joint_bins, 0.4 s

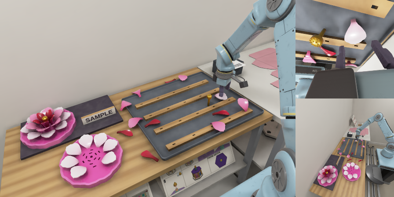R joints 36 42 17 102 -30 48 -46, 526 -217 61, -3 1 -100, 40 -92 -2, 60. Torso joints 531. Base. Camera -27 386 615, 74 -32 -59, -45 -89 -8

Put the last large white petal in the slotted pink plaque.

126 136 125 130 128 116 134 212 128 128 128 128
